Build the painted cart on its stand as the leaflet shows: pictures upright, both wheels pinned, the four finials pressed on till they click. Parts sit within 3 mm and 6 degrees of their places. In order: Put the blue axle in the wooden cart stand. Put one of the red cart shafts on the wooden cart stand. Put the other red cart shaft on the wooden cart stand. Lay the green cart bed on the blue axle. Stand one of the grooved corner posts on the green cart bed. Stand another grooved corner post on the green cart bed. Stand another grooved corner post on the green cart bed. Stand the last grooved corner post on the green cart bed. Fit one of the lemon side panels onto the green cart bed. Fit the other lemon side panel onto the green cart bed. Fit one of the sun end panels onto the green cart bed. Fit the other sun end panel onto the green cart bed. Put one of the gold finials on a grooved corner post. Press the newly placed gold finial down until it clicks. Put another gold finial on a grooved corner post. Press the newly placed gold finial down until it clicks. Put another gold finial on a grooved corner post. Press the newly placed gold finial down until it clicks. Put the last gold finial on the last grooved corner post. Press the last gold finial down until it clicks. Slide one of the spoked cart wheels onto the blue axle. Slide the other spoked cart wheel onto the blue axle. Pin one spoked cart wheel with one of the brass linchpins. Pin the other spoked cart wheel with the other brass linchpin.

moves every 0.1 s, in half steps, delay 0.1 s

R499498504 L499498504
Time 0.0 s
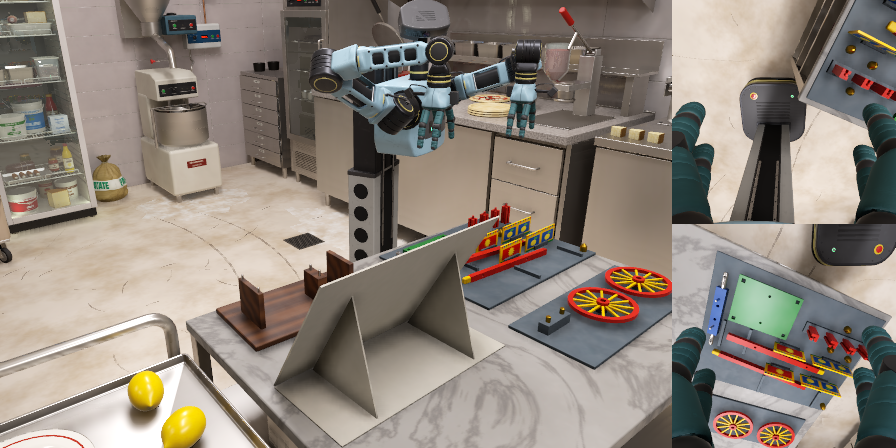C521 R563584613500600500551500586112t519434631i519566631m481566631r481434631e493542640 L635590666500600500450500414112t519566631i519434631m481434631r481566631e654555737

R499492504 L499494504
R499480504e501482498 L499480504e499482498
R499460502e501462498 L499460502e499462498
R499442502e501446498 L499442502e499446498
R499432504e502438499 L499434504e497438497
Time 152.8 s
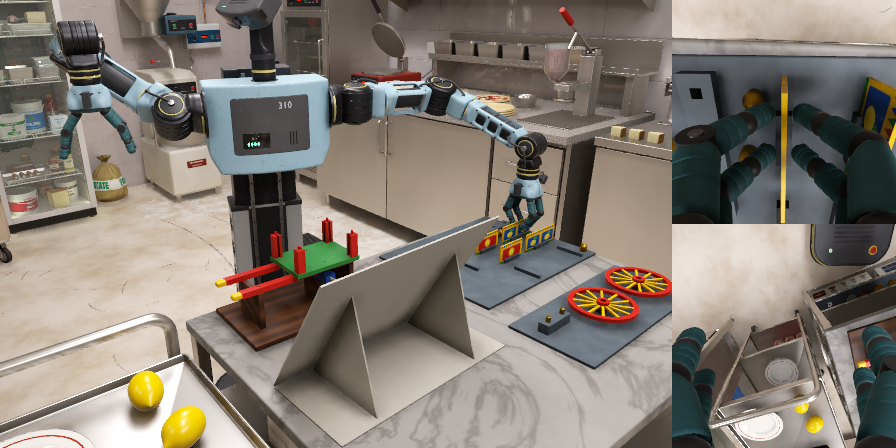C521 R372568543500600500596500527112t519434631i519566631m481566631r481434631e340527611 L628648621500600500561500421013t518514631i519485631m481486631r481514631e572565664

hold
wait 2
Lt500495500i500504500m500505500r500496500
hold
Li500504500m500505500
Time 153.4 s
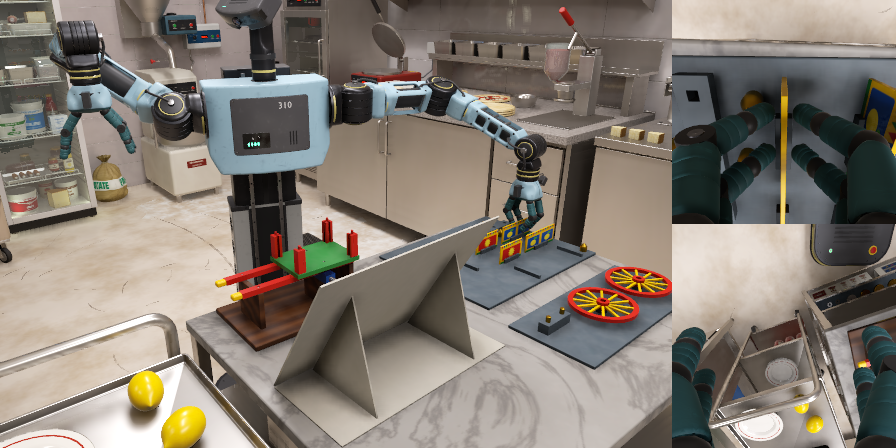C521 R372568543500600500596500527112t519434631i519566631m481566631r481434631e340527611 L628649621500600500561500421009t518512631i519487631m481487631r481513631e572565664

Lt500495500i500504500m500505500r500496500
Lt500495500i500504500m500505500r500496500
Li500504500m500505500
Lt500499500i500501500m500502499r500501500
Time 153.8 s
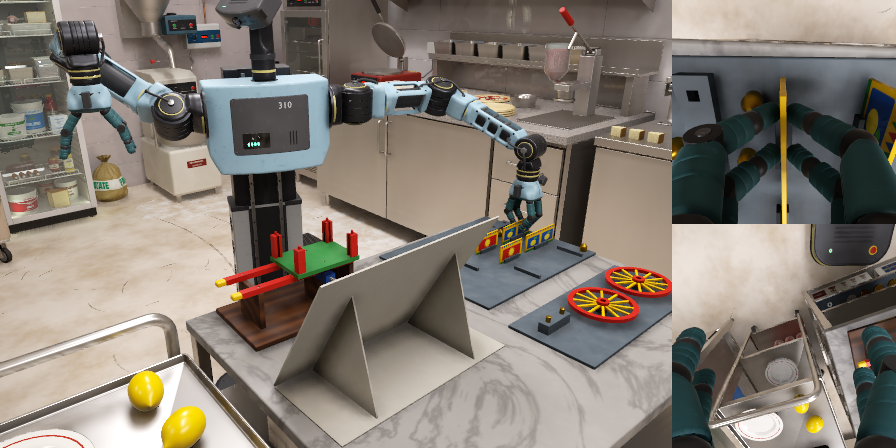C521 R372568543500600500596500527112t519434631i519566631m481566631r481434631e340527611 L628649621500600500561500421001t518508632i519490631m481491632r481509631e572565664

Lt500492496i500512495m500513494r500489495
Lt500484491i500523487m500524486r500478488
Lt500479487i500530480m500531479r500471481
Li500529481r500472482
Lr500473483
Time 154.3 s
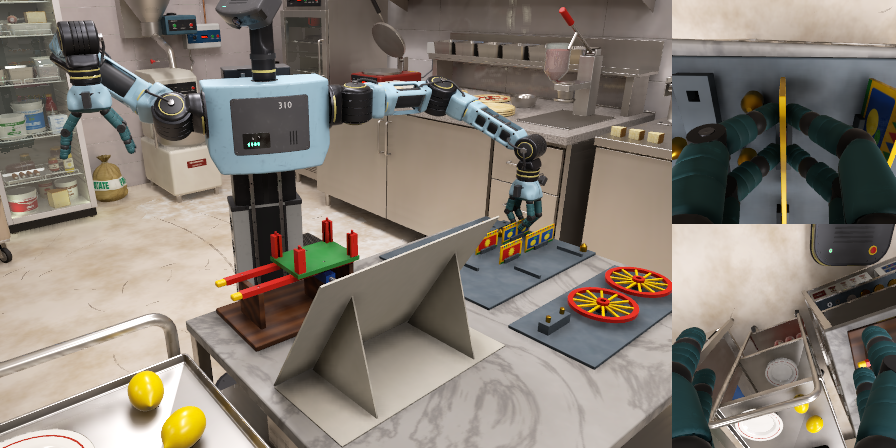C521 R372568544500600500596500527112t519434631i519566631m481566631r481434631e340527611 L628649621500600500561500421000t518506630i519492630m481493631r481507630e572565664

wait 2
L498468499
L492436498500506500500
L473406486500524500500e480494534
L446392470502544501500e478494537
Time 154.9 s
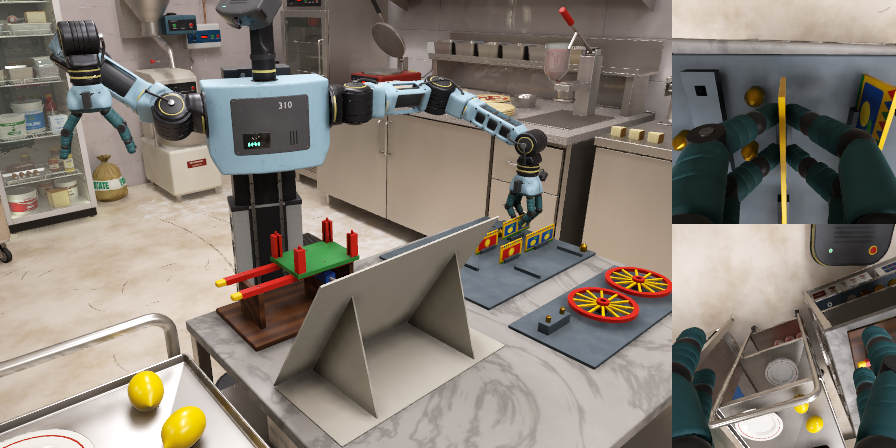C521 R372568543500600500596500527112t519434631i519566631m481566631r481434631e340527611 L627642621500600500559500419000t518506630i519492631m481493631r481507630e570564667

L414394452504560501500e478496537
L391402438504572501500
L373414429503578503500
L364424424503582505500
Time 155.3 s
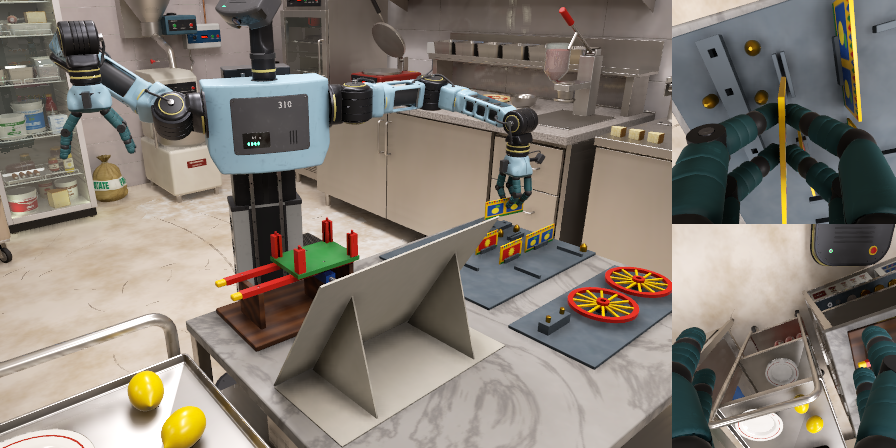C521 R372568544500600500596500527112t519434631i519566631m481566631r481434631e340527611 L613626612501600501528501404000t518506630i519492631m481493631r481507630e567563672

L359432421503584505500e503498497
L355438419503586505500e511504484
L353442419503586505500t500482489
L353444419500588506500
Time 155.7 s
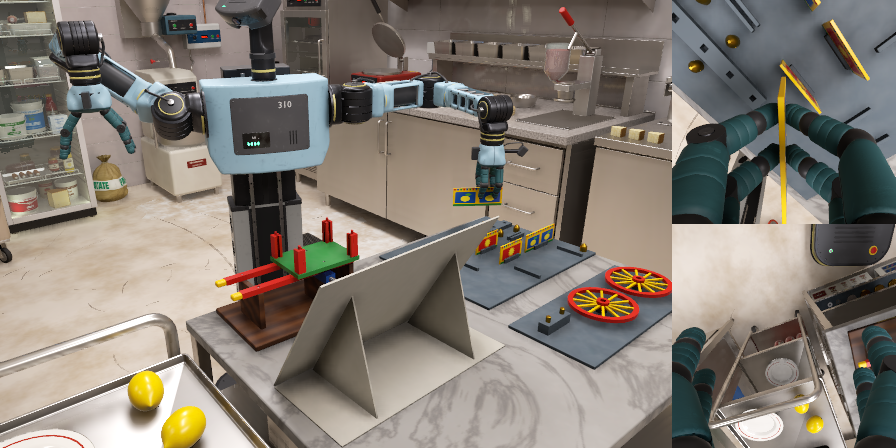C521 R372568544500600500596500527112t519434631i519566631m481566631r481434631e340527611 L591616600500600503483503401000t518506630i519492631m481493631r481507630e568562671

L352446421500588506500
L352448421500588506500
L352448421501588504500
L352450423500588506500
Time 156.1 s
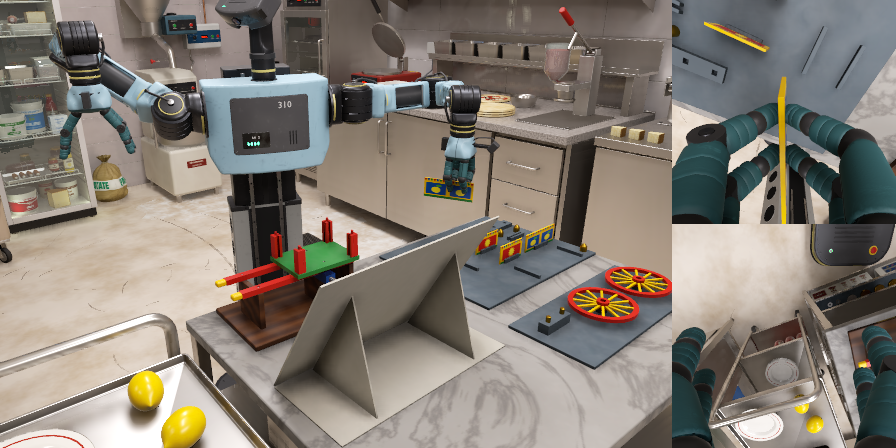C521 R372568543500600500596500527112t519434631i519566631m481566631r481434631e340527611 L569608587500600503441503419000t518506630i519492630m481493631r481507630e573562661

L352450423500590506500
L352452423498590506500
L349456424499590504500
L347460425499588504500e508482333
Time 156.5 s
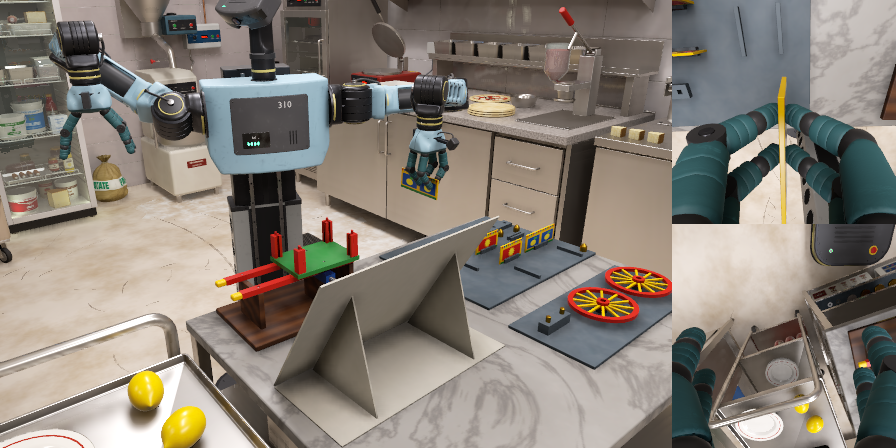C521 R372568543500600500596500527112t519434631i519566631m481566631r481434631e340527611 L546600575500600503411501455000t518506630i519492630m481493631r481507630e579561640

L344464427499588504500e490476324
L344466427499588504500e474474326
L342472428497588503500e454472326
L341476430497588503500
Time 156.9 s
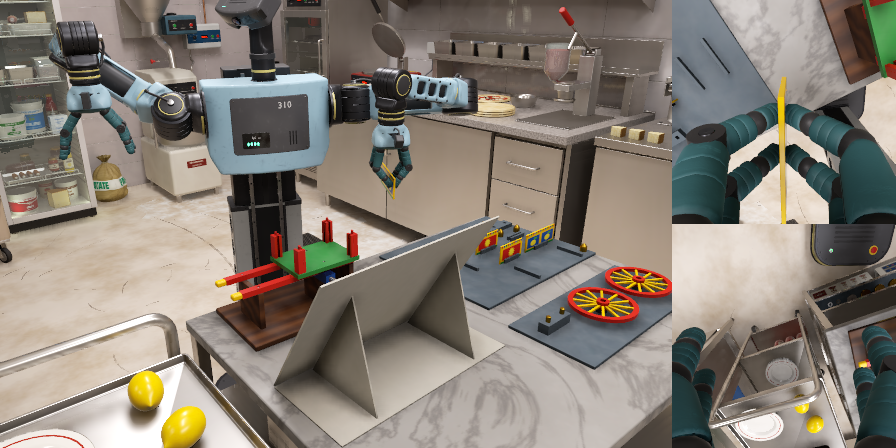C521 R372568543500600500596500527112t519434631i519566631m481566631r481434631e340527611 L523595563500600503400500500000t518506630i519492630m481493631r481507630e576557613

L339482431497588503500
L336486433497586503500
L336494435497586503500
L337502437497584503500
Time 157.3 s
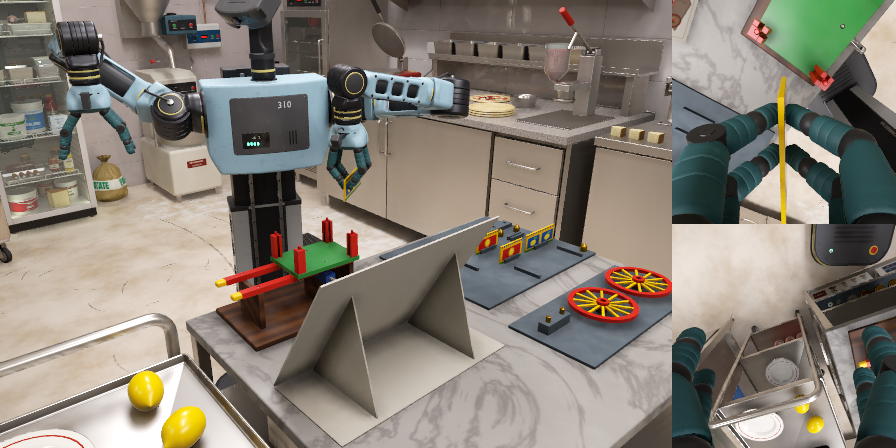C521 R372569543500600500596500527112t519434631i519566631m481566631r481434631e340527611 L498593552501600503410500545000t518506630i519492630m481493631r481507630e562554588

L349518441495580503500e382496398
L363536447495572503500
L399556462496558501500
L436568477496544501500t500482491i500529481
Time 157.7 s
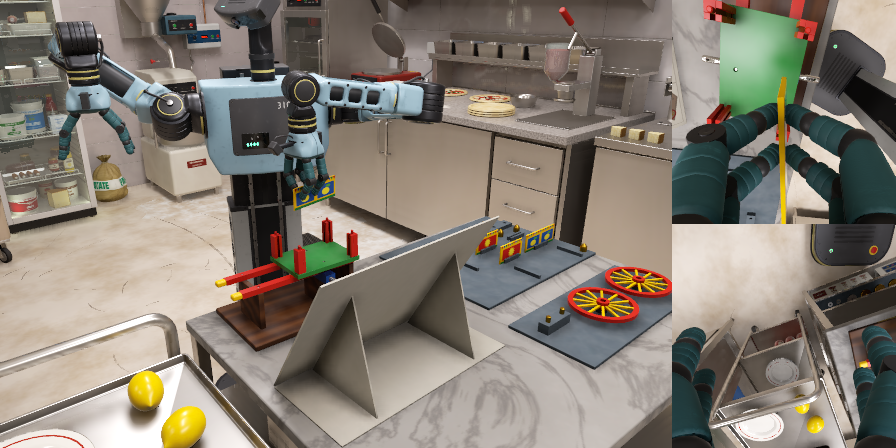C521 R371569543500600500596500527112t519434631i519566631m481566631r481434631e340527612 L477597543502600502434500576000t518506630i519492630m481493631r481507630e545555573

L467556490498528501500
L486536498
hold
hold
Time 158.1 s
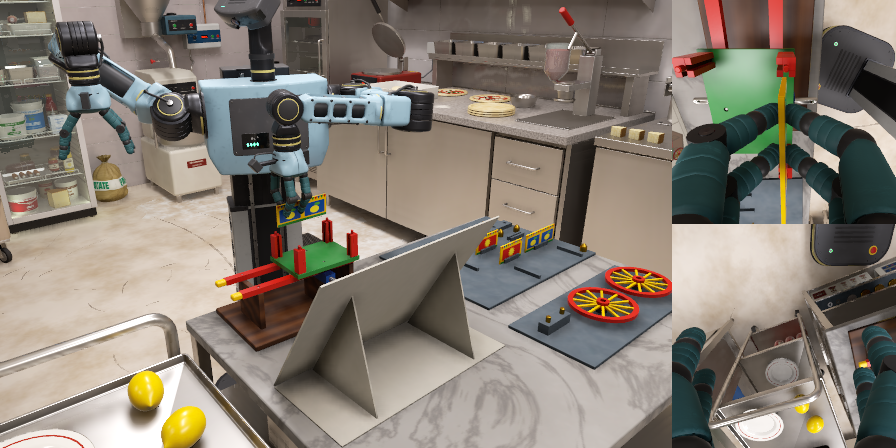C521 R372569543500600500596500527112t519434631i519566631m481566631r481434631e340527611 L473604541501600501444500583000t518506630i519492630m481493631r481507630e542558571

hold
L501500502498500501500
hold
hold
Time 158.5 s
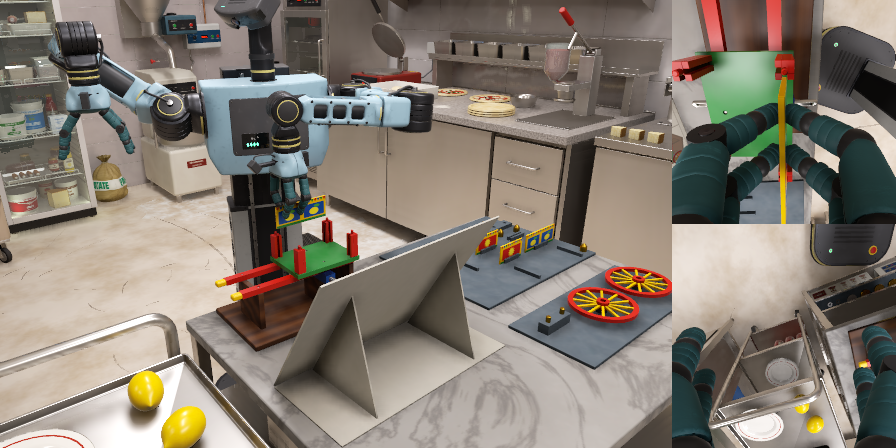C521 R372569543500600500596500527112t519434631i519566631m481566631r481434631e340527611 L472605541501600500444501583000t518506630i519492630m481493631r481507630e542558571

L501498502500500500500
hold
hold
L501502504496500499500
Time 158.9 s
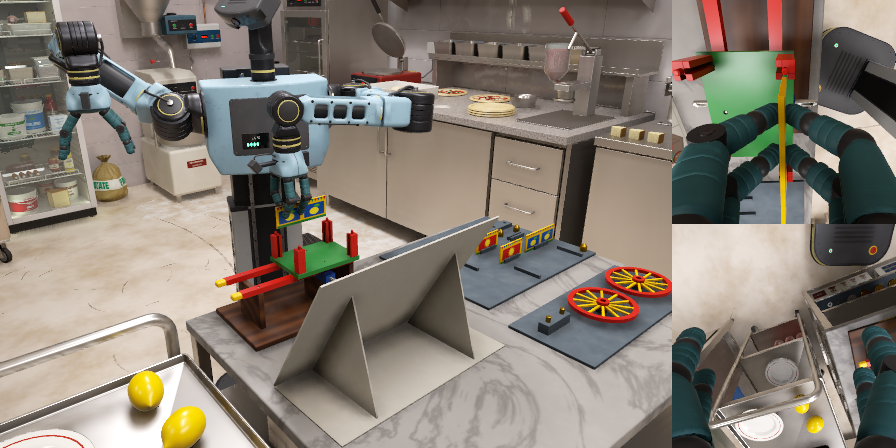C521 R372569543500600500596500527112t519434631i519566631m481566631r481434631e340527611 L472604541501600500444501583000t518506630i519492630m481493631r481507630e542558571

L500506506494500498500
L500514506
L501518504
hold
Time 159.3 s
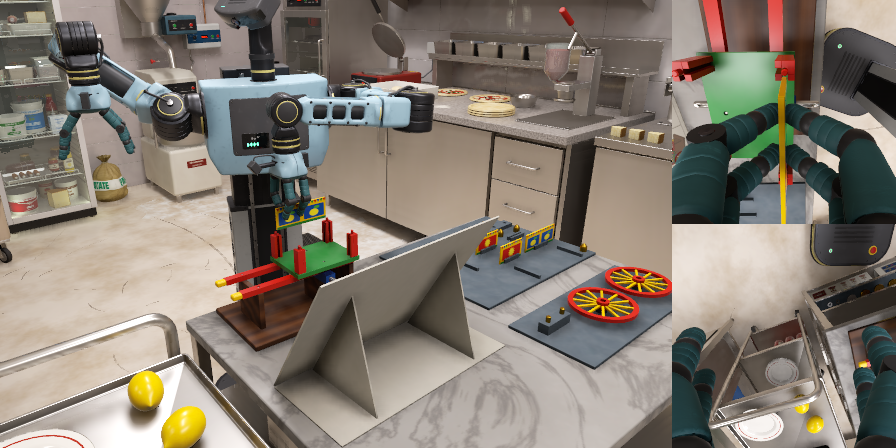C521 R372569543500600500596500527112t519434631i519566631m481566631r481434631e340527611 L472606541502600498444503583000t518506630i519492630m481493631r481507630e542558571

hold
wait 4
L503500503
L505500506
hold
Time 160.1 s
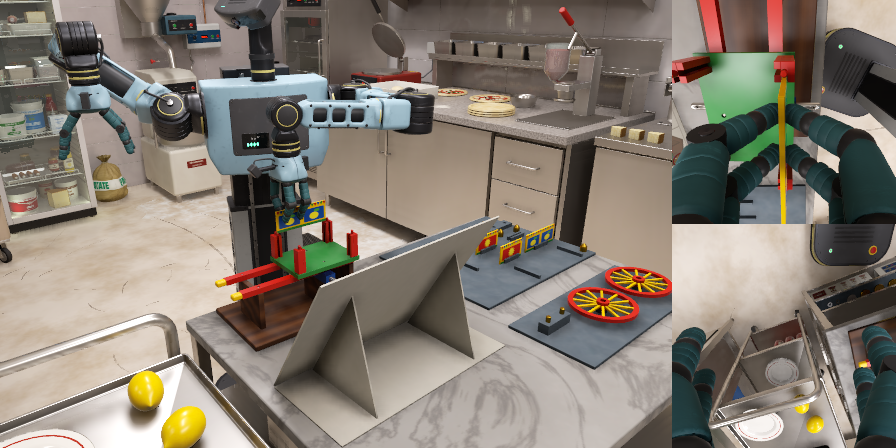C521 R372569543500600500596500527112t519434631i519566631m481566631r481434631e340527611 L472607541502600498444503583000t518506630i519492630m481493631r481507630e542559571

hold
hold
hold
hold
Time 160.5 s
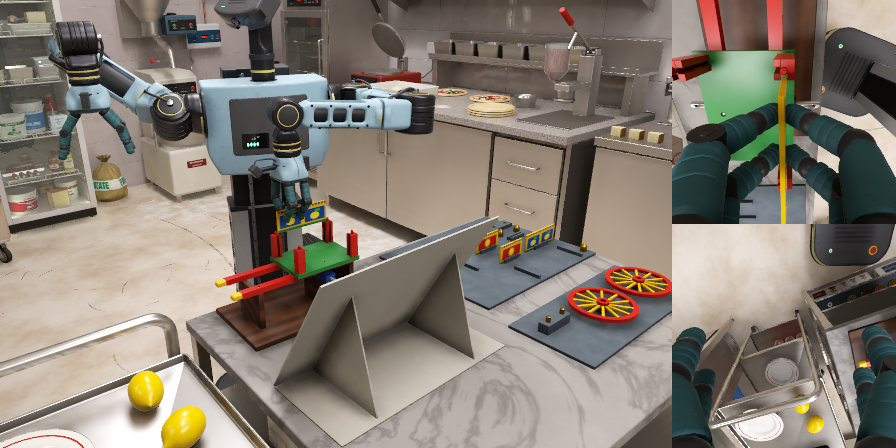C521 R372569543500600500596500527112t519434631i519566631m481566631r481434631e340527611 L473607542502600498444503583000t518506630i519492630m481493631r481507630e542559572

hold
L502498501
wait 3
L499506504
L499510504
L499512504
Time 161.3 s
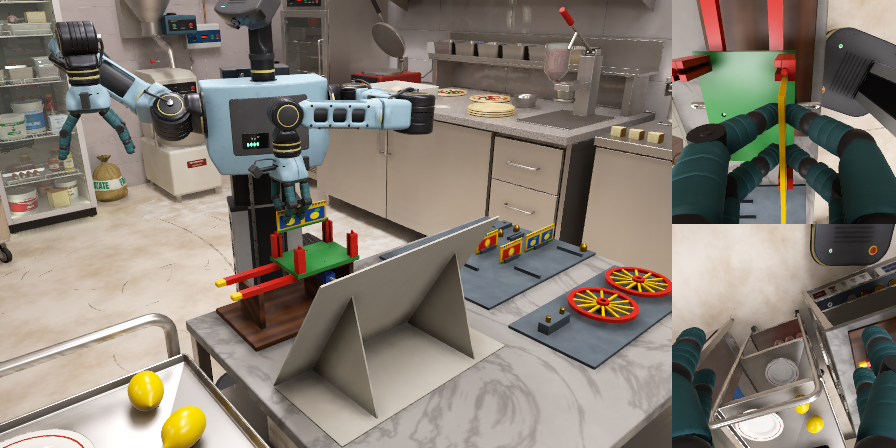C521 R372569543500600500596500527112t519434631i519566631m481566631r481434631e340527611 L472608542502600498444503583000t518506630i519492630m481493631r481507630e542559571

hold
hold
hold
hold
L501514502
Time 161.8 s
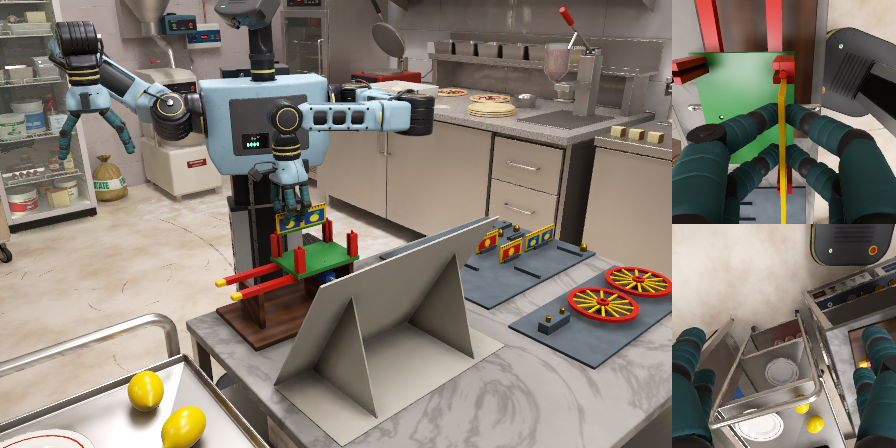C521 R372569543500600500596500527112t519434631i519566631m481566631r481434631e340527611 L472609542502600498444503583000t518506630i519492630m481493631r481507630e542560571

L501528502
L501542502
L502546501
L501544502
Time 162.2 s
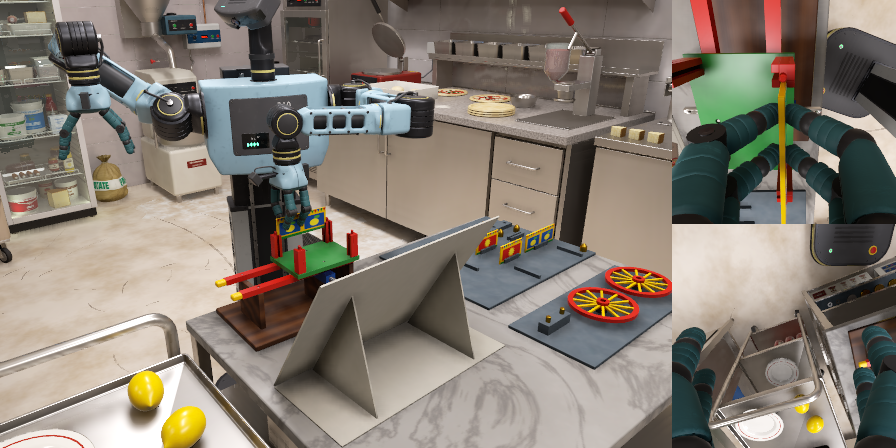C521 R372569543500600500596500527112t519434631i519566631m481566631r481434631e340527611 L472613542502600498444503583000t518506630i519492630m481493631r481507630e542562571

L501540502
L501532502
L501524502
L501514502498500499500
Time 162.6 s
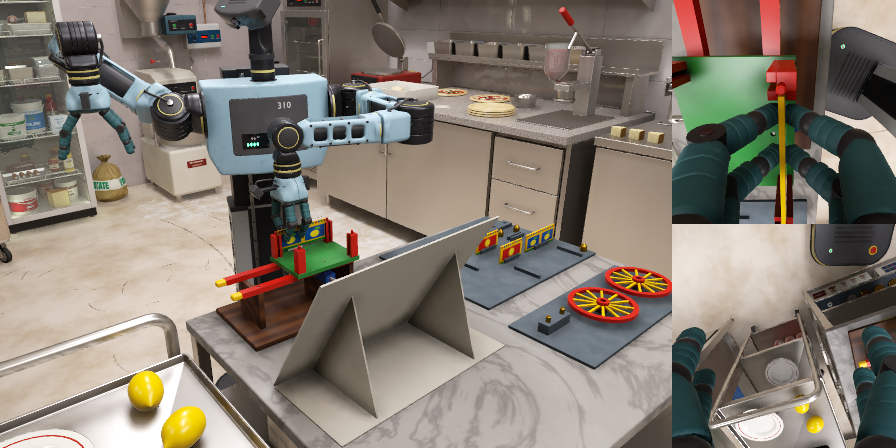C521 R372569543500600500596500527112t519434631i519566631m481566631r481434631e340527611 L472620542502600498444503583000t518506630i519492630m481493631r481507630e542565571

hold
hold
hold
hold
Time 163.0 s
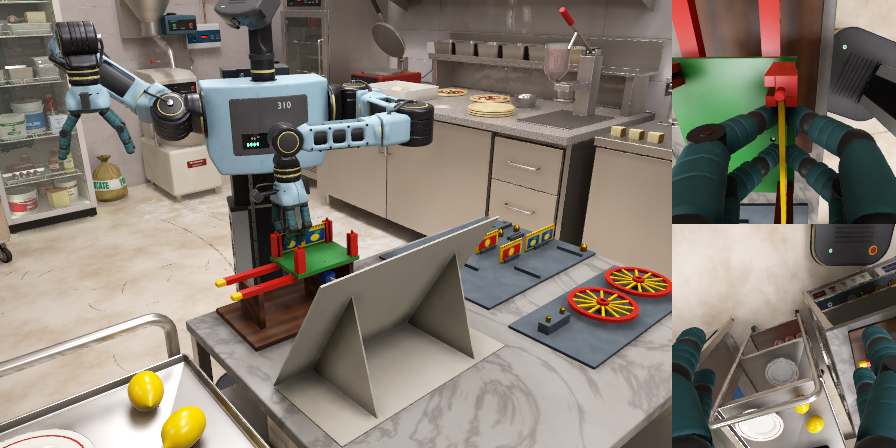C521 R372569543500600500596500527112t519434631i519566631m481566631r481434631e340527611 L472621542502600497444504583000t518506631i519492631m481493631r481507630e542565571

Lt500491496i500516492m500516492r500486493
Lt500499500i500499500m500500501r500501500
Lt500502500i500498500m500498500r500502500
Lt500504500i500496500m500496500r500504500
Lt500510500i500491500m500490499r500509500
Lt500511500i500490500m500490499r500511500
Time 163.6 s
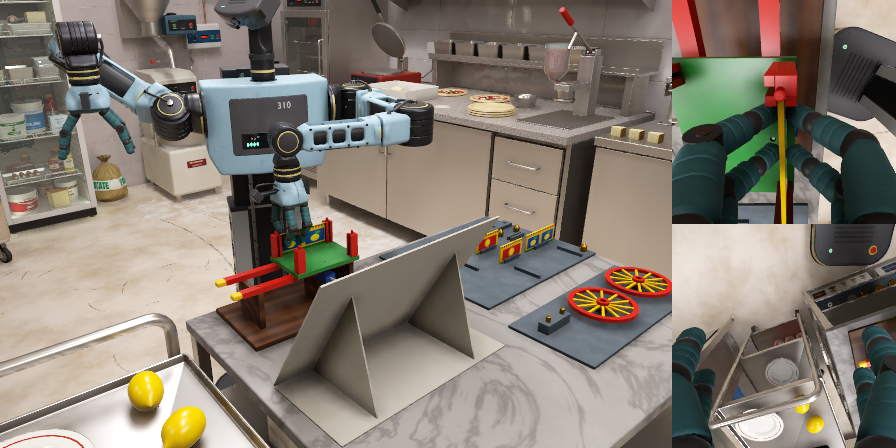C521 R372569543500600500596500527112t519434631i519566631m481566631r481434631e340527611 L472621542502600497444504583007t518511631i519488631m481488631r481511630e542565571

Lt500507500i500494500m500493500r500507501
Lm500497500
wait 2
L505484504500496500500
L511456505502486501500
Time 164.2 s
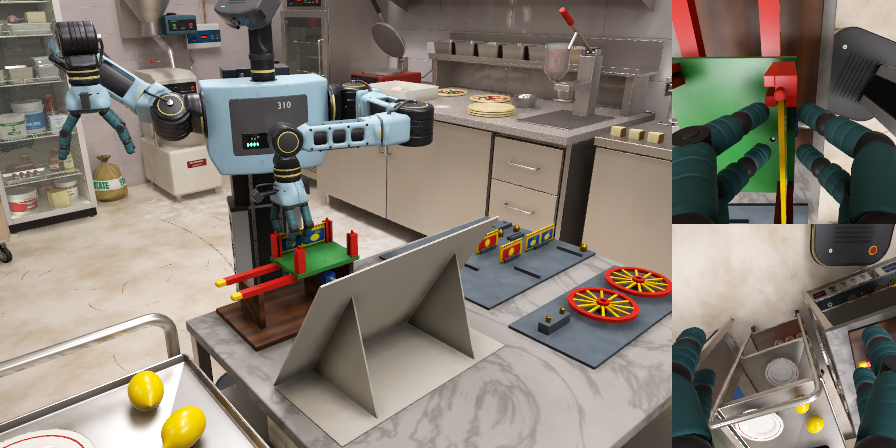C521 R372569543500600500596500527112t519434631i519566631m481566631r481434631e340527611 L472621542502600497444504583020t518518631i519482631m481482631r481518631e542565571

L533432516502472501500
L564420529501456502500
L599426546501444502500
L627440556501432502500
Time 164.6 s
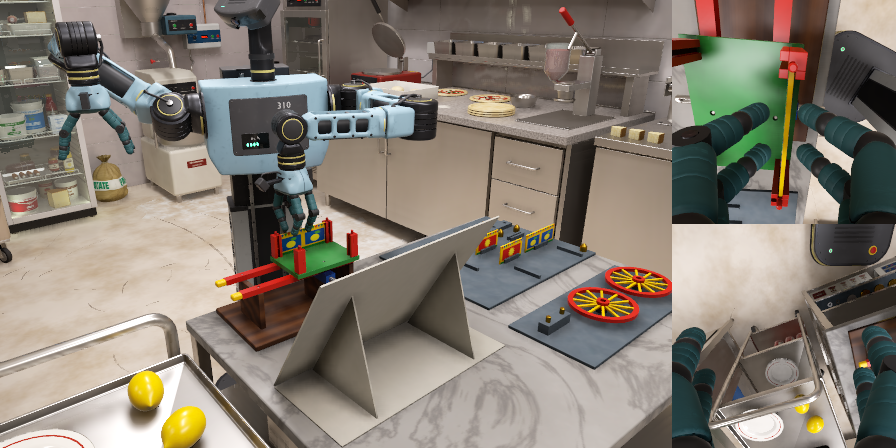C521 R371569543500600500596499527112t519434631i519566631m481566631r481434631e340527611 L478611544502600498432503573020t518518631i519482631m481482631r481518631e550561576

L645458566504426501500
L655472569504422501500
L659482570504420501500
L661490571504418499500
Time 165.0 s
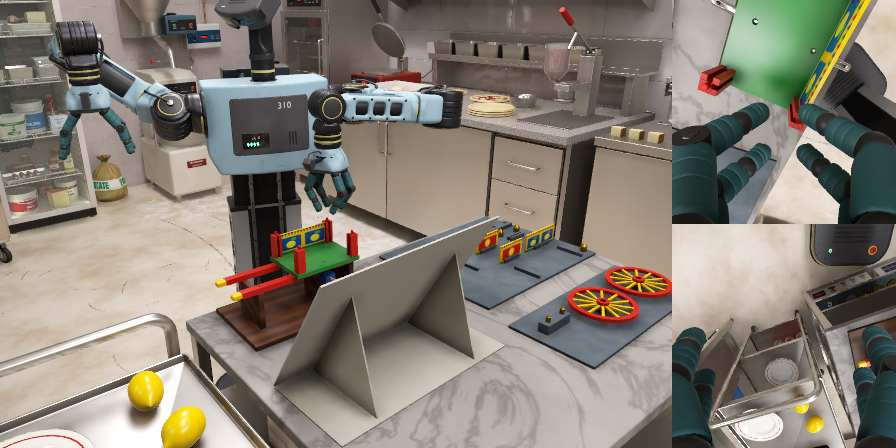C521 R372569543500600500596499527112t519434631i519566631m481566631r481434631e340527611 L500605553500600499409501542020t518518631i519482631m481482631r481518631e568560594

L661496571504416499500e576500666
L661500569504416499500
L660502566504416499500
L660506564504414499500
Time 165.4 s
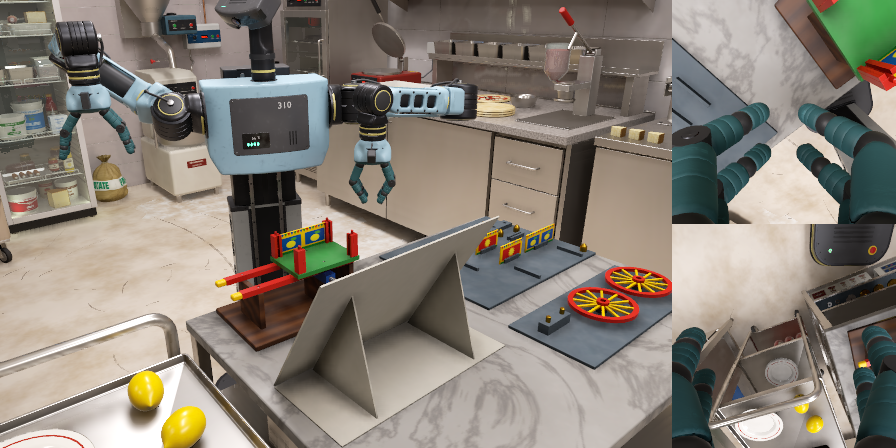C521 R372568543500600500596499527112t519434631i519566631m481566631r481434631e340527611 L524604563499600500400499499020t518518631i519482631m481482631r481518631e578560620

L660512564505414497500
L661516562503414497500
L661518562503414497500
L662520560503414497500
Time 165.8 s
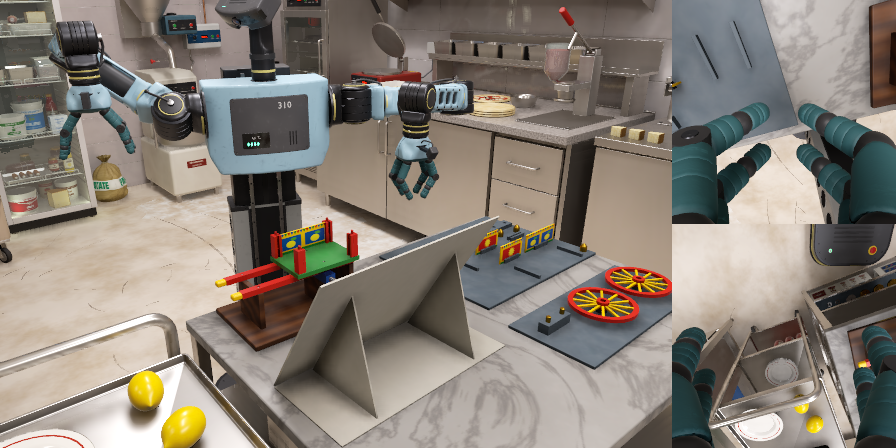C521 R372568543500600500596500527112t519434631i519566631m481566631r481434631e340527611 L549606572499600502411499455020t518518631i519482631m481482631r481518631e579562643

L660524560503412497500
L659526562501412496500
L659528562502412494500e479502565
L658530564502414494500e483504549
